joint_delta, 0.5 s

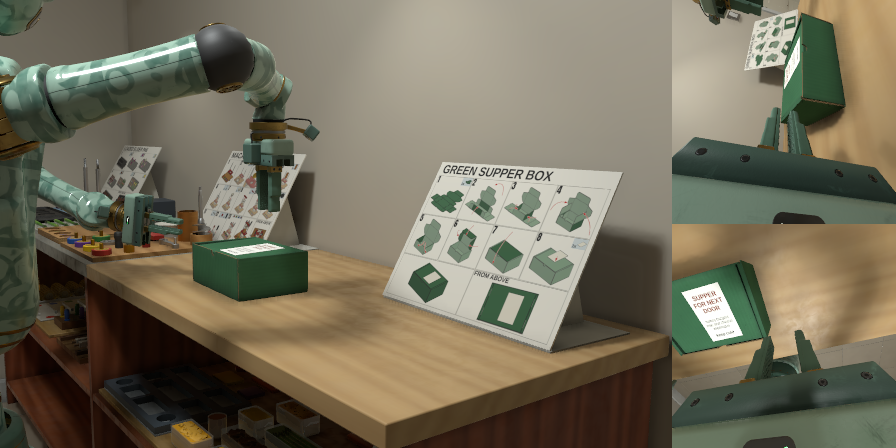R joints 120 32 -108 91 137 -99 84, 539 -165 192, 0 1 -100, 1 -100 -1, 31. L joints 54 71 -81 125 -76 -18 54, 477 157 118, 66 -74 -13, -8 10 -99, 12. Torso joints 267. Base. Camera -57 -1313 327, 54 83 -13, 84 -54 0

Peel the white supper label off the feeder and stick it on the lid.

R499500500499500500499529 L508648514563238498807551 B500500500
